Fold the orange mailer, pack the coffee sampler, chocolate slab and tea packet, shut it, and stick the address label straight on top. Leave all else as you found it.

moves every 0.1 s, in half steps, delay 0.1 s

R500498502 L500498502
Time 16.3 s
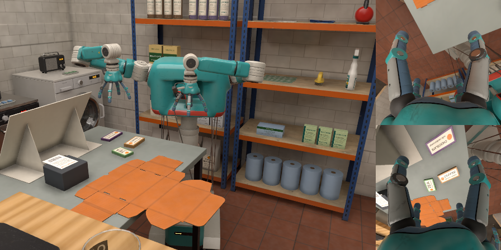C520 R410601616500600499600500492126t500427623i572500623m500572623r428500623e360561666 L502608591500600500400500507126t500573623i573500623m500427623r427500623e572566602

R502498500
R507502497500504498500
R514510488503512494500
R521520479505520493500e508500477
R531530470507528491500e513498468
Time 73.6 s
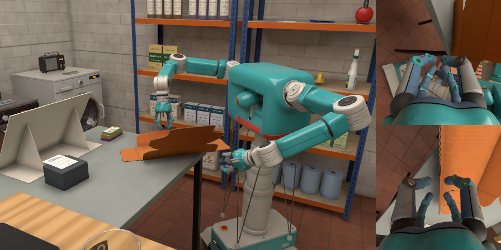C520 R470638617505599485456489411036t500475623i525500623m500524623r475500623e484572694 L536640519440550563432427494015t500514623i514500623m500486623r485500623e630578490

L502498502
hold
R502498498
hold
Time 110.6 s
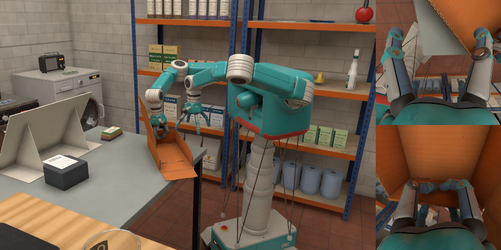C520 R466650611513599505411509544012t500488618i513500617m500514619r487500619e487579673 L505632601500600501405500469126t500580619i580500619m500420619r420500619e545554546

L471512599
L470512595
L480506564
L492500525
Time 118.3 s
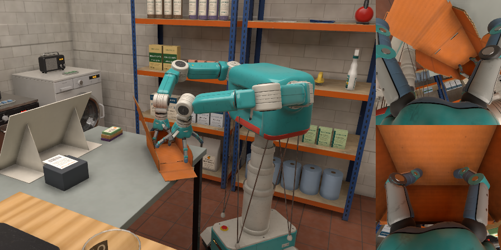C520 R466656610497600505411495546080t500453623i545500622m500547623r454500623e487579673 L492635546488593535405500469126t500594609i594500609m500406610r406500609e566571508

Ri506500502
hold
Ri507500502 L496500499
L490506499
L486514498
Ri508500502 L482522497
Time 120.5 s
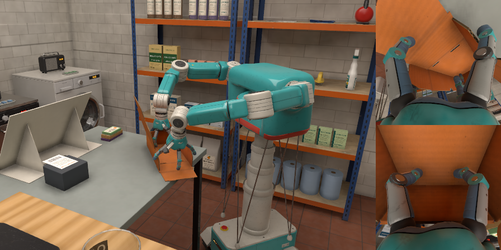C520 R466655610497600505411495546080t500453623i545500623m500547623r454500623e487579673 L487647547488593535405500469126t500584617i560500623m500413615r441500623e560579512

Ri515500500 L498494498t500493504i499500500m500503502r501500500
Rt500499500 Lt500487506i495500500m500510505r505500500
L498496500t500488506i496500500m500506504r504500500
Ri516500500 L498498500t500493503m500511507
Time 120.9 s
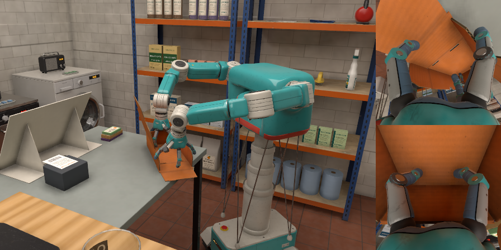C520 R466656610497600505411495546080t500453623i545500623m500547623r454500623e487579673 L487646547488593535405500469126t500578620i553500623m500417616r447500623e560578512

L498502502t500496502i499500500m500498500r500500499
Rt500499501 L497504504t500493502i495500500m500503501r505500500
L497506504t500489503i490500499m500507502r510500499
Ri517500500 L497506504t500489503i487500499m500513504r513500499
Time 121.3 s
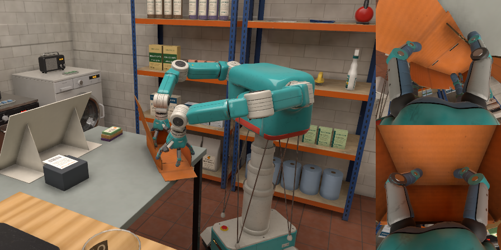C520 R466656610497600505411495546080t500453623i545500623m500547623r454500623e487579673 L486646547488593535405499469126t500571623i548500623m500420619r452500623e560578512

Lm500511504
L498504502t500487499i487500498m500516506r513500498
Ri518500500 L497504504t500487499i489500498m500514506r511500498
L497506504t500488498i490500498m500514505r510500498
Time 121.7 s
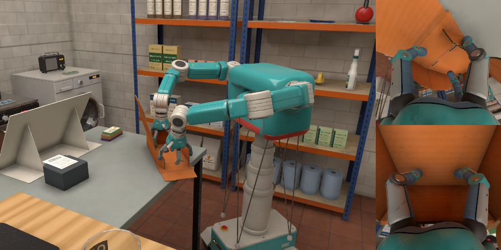C520 R466656610497600505411495546080t500454623i546500623m500547623r454500623e487579673 L486647548488593535405499469116t500560625i535500622m500430623r465500622e560579512

L496504501t500489499i492500499m500514502r508500499
L496504501t500490499i493500499m500513500r507500499
Ri518500500 L498504502t500491499i493500499m500512499r507500499
Rt500498501 L498504502i496500500m500506498r504500500
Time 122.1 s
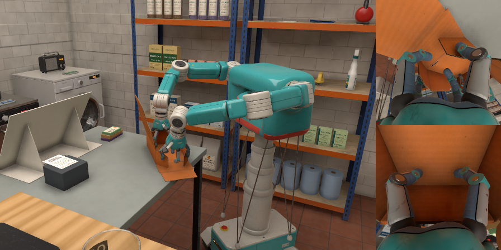C520 R466656610497600505411495546080t500454623i546500623m500547623r454500623e487579673 L486648549488593536405500470091t500548624i524500620m500443626r476500620e559579513

Ri519500500 L497504504i499500501m500503498r501500501
L495502509r500500502
L494500513i501500502m500501499
L491500517r499500501e490494511
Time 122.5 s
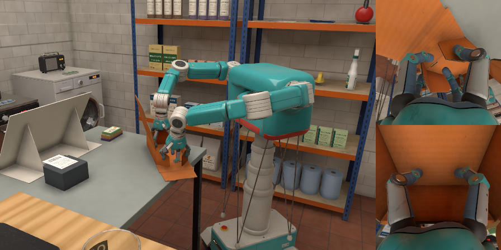C520 R466655610497600505411495546080t500454623i547500623m500547623r454500623e487579673 L486648550488593535405500469083t500543623i521500621m500447624r479500621e559580513

L491500519i501500501m500499500r499500501
L491498519r498500501
L491498517r499500500
L491498519r501500500
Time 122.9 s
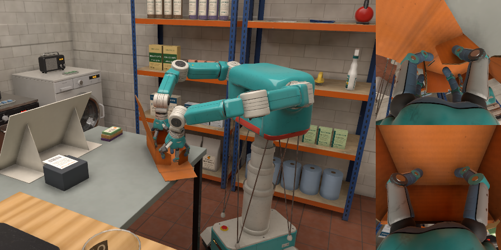C520 R466655610497600505411495546080t500454623i547500623m500547623r454500623e487579673 L485649553488593535405500470083t500542623i522500622m500445624r478500622e557579515

Rt500497500 L488498525t500502500i501500500r500500499
L487498534t500504500i503500500m500498500r498500500
L484498540t500505500i504500500m500496500r496500500
L484498542t500507500i508500500m500493499r492500500
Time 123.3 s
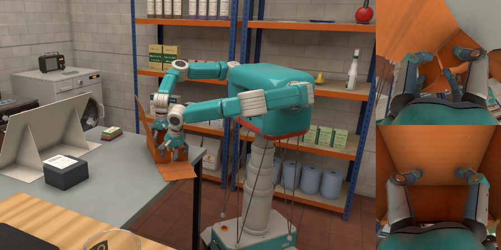C520 R466655610497600505411495546080t500454623i547500623m500547623r454500623e487579673 L483648557488593535405500470082t500542623i523500622m500446624r478500622e555579517

L483498544t500516500i524500501m500483499r475500501
L485498544t500521499i530500501m500477497r469500501
Ri517500499 L486498536t500520499m500478496
L492500523t500514498i514500499m500481494
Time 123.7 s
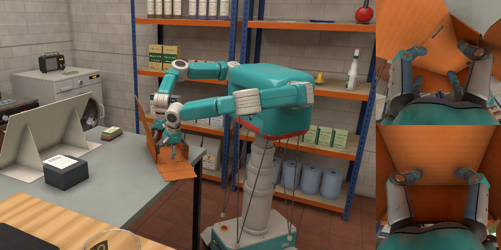C520 R466655610497600505411495546080t500454623i547500623m500547623r454500623e487579673 L480648566488593535405500470107t500557623i543500624m500436625r457500623e551579522

L499490510m500480491
L504456488t500510498m500481491
Rt500496500i517500500 L511428467504496499500t500494499i495500500m500496495r504500500
L522440449509486493500t500487499m500503495r506500500
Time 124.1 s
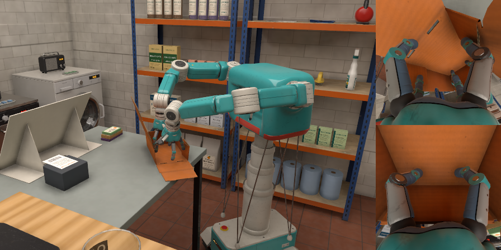C520 R466656610497600505411495546080t500454623i547500623m500547623r454500623e487579673 L480645567488593535405500469112t500560624i556500623m500435628r444500623e551577522

Ri516500500 L529474444516478488500t500486500i495500500m500507497
Rt500496501 L526496445518474487500t500492500i495500500m500507498r506500500
L524506449518472487500i495500500m500510499
L524508451518472487500m500511499
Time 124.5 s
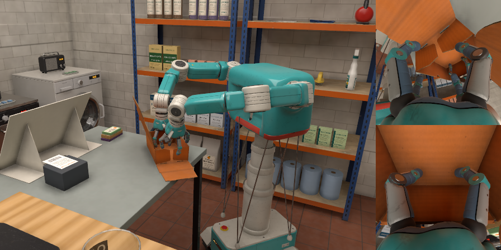C520 R466656610496600505411495546080t500454623i547500623m500547623r454500623e487579673 L486637556489590542410509457095t500548623i550500623m500440624r450500623e559574513

L526510451520472489500t500503500i498500500m500511500
L526510451520472489500t500501500m500505500
L524510451518472487500t500499500m500504500
Ri515500500 L524510451518474487500i494500500m500505500r506500500
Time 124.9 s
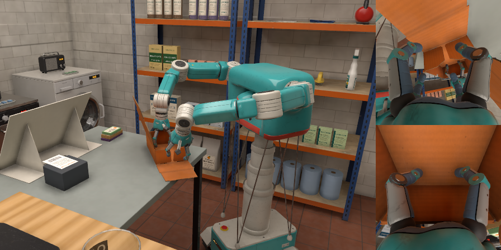C520 R466656610497600505411495546080t500454623i548500623m500547623r454500623e487579673 L491639546486584552423524441084t500549623i547500623m500451623r453500623e567578505

L526512449520474489500t500501500i499500500m500501500r501500500
L526516445520474489500t500499500i501500500r499500500
L527524439520474489500m500499500
L528538431521480493500
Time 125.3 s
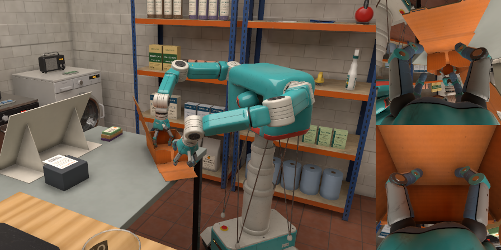C520 R466656610497600505411495546080t500454623i547500623m500547623r454500623e487579673 L497641535483578560438539432081t500548623i545500623m500454623r455500623e575581500

L529554426523486497500
L525564425522494501500
L520562436518498505500
Rt500495500i514500500 L509536465
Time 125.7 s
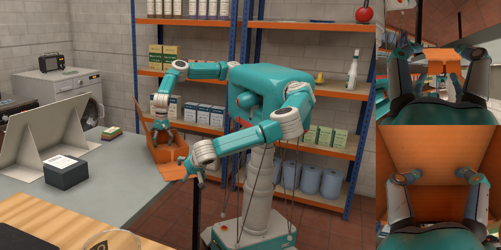C520 R466655610497600505411495546080t500454623i548500623m500547623r454500623e487579673 L503652520478568570447552433080t500547623i546500623m500453623r454500623e581592497

L502510488502500500500
Rt500495501i514500501
hold
hold
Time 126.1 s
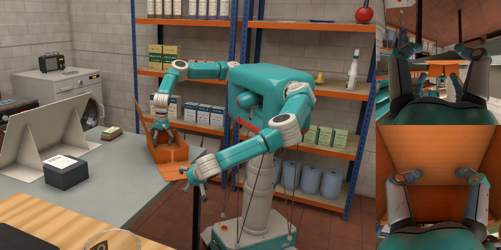C520 R466655610497600505411495546080t500454623i547500623m500547623r454500623e487579673 L505656515476565573447554435080t500547623i546500623m500453623r453500623e581597498

hold
Ri514500500 L496502499
Rt500495500
hold
Ri513500500
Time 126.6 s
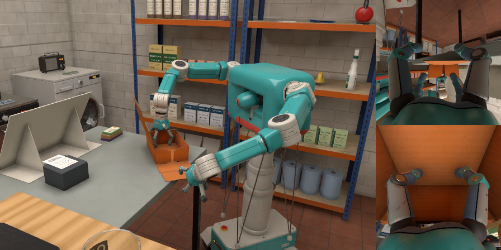C520 R466655610497600505411495546080t500454623i547500623m500547623r454500623e487579673 L504657516477565573447554435080t500547623i546500623m500453623r453500623e581597498

hold
hold
L500524498502500500500
L503560496504500501500
L500582500504500501500
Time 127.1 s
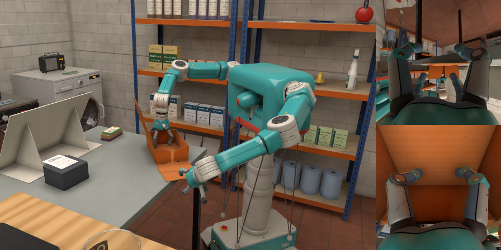C520 R466655610496600505411495546080t500454623i547500623m500547623r454500623e487579673 L505660515476564573447554435080t500547623i546500623m500453623r453500623e580598498

Rt500494500 L495582509504500503500
L487556530
L482522550502500500500
L481476544e499474492
